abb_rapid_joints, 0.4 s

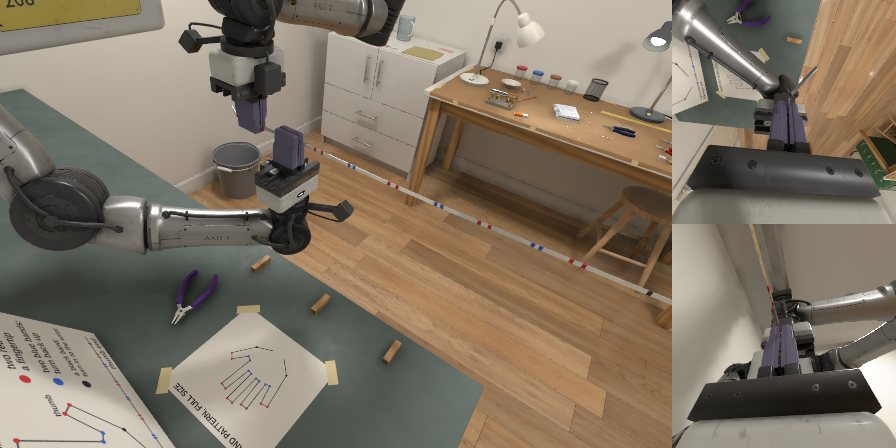R joints 28 -8 -57 58 19 98 -52, 433 89 366, 0 0 100, 0 100 0, 0. L joints 71 32 -78 130 79 -101 94, 361 85 369, 0 0 -100, 2 100 0, 0. Torso joints 608. Camera 760 -288 632, -40 65 -65, 81 58 9
T_ROB_R: MoveAbsJ [28.3,-8.1,-56.9,58.3,19.4,98.4,-51.8], vmax, fine, tool0;
T_ROB_R: g_MoveTo 0.5;
T_ROB_L: MoveAbsJ [71.4,32.0,-78.4,129.7,78.9,-101.1,93.7], vmax, fine, tool0;
T_ROB_L: g_MoveTo 0.4;
Set_torso [608.3];

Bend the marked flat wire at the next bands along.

T_ROB_R: MoveAbsJ [28.3,-8.2,-56.9,58.3,19.3,98.3,-51.9], vmax, fine, tool0;
T_ROB_R: g_MoveTo 0.2;
T_ROB_L: MoveAbsJ [72.4,29.2,-79.1,125.8,78.5,-100.3,83.1], vmax, fine, tool0;
T_ROB_L: g_MoveTo 0.0;
